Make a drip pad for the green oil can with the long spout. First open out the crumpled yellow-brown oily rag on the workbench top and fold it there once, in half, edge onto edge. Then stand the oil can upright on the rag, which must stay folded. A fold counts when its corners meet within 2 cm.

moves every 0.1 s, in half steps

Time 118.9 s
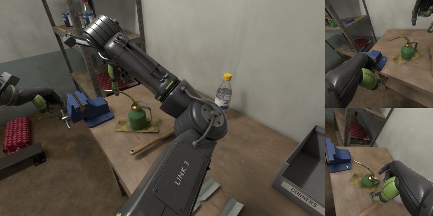C537 R463576375491600502516499599041t516508624i515586626m507543574r490541566l479539560e520566313 L411591362540592503489509401011t515472625i515434626m507457574r490460566l479461559e316562314

done
